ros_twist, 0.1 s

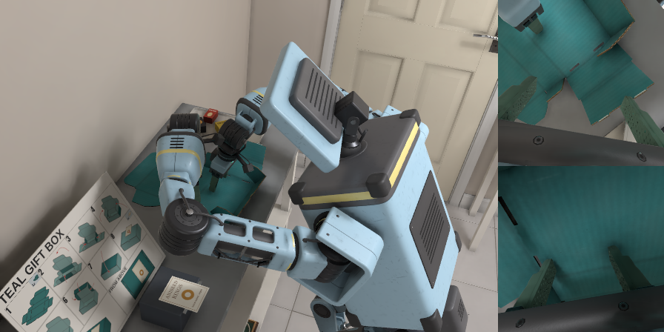R 524 -52 876, 23 1 -97, -3 100 0, 69. L 506 121 1007, -3 -13 -99, -61 78 -8, 110. Base. Camera -81 1048 1975, 32 -70 -63, -89 -45 5

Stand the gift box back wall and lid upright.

right_twist: {linear: {x: 0.000, y: 0.000, z: 0.000}, angular: {x: 0.00, y: 0.00, z: 0.00}}
right_gripper: {position: 0.069}
left_twist: {linear: {x: 0.034, y: -0.004, z: -0.013}, angular: {x: -0.01, y: 0.28, z: 0.57}}
left_gripper: {position: 0.110}
cmd_vel: {linear: {x: 0.000, y: 0.000}, angular: {z: 0.00}}
